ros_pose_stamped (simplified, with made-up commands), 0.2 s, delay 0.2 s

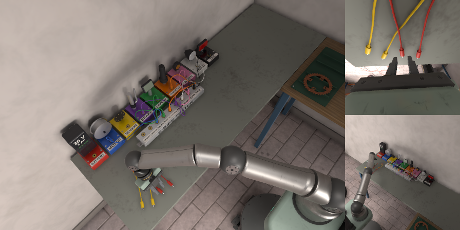R 551 393 45, -41 -3 -91, 7 -100 0, 28. Camera 277 479 1117, 39 -32 -86, -72 -69 -7
pose: {position: {x: 0.5506, y: 0.3930, z: 0.0445}, orientation: {x: 0.977, y: 0.033, z: -0.210, w: 0.007}}
gripper: {position: 0.0280}

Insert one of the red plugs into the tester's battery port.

pose: {position: {x: 0.5525, y: 0.3925, z: 0.0259}, orientation: {x: 0.975, y: 0.041, z: -0.219, w: 0.010}}
